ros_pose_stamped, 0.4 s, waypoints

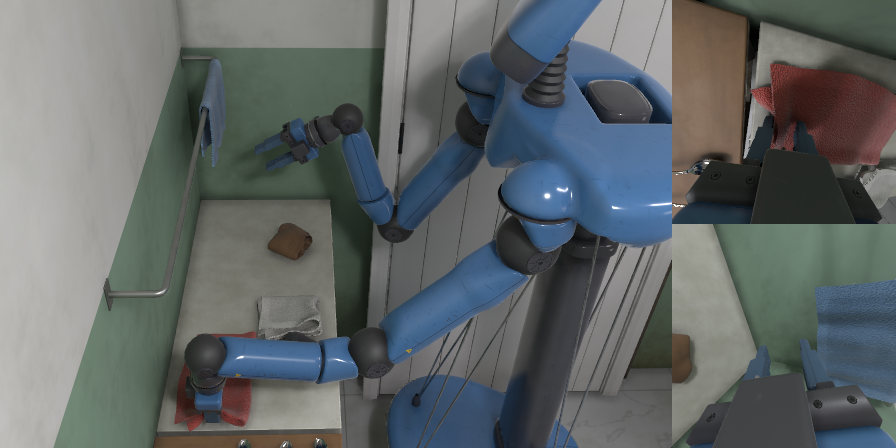R 573 -285 1070, 88 -1 -47, 47 0 88, 44. L 671 250 798, 4 -22 -98, 0 -98 22, 31. Base. Camera 476 1187 2014, -4 -79 -62, -100 4 2
right_pose: {position: {x: 0.5731, y: -0.2846, z: 1.0701}, orientation: {x: 0.608, y: 0.605, z: 0.362, w: 0.366}}
right_gripper: {position: 0.0436}
left_pose: {position: {x: 0.6707, y: 0.2499, z: 0.7978}, orientation: {x: 0.994, y: 0.002, z: 0.018, w: 0.109}}
left_gripper: {position: 0.0314}
base: {forward: 0.0000, left: 0.0000, turn_left: 0.000}

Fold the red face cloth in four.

right_pose: {position: {x: 0.5740, y: -0.2850, z: 1.0694}, orientation: {x: 0.608, y: 0.605, z: 0.362, w: 0.366}}
left_pose: {position: {x: 0.6714, y: 0.2441, z: 0.7960}, orientation: {x: 0.993, y: 0.002, z: 0.016, w: 0.115}}
left_gripper: {position: 0.0214}
base: {forward: -0.0001, left: 0.0000, turn_left: 0.000}
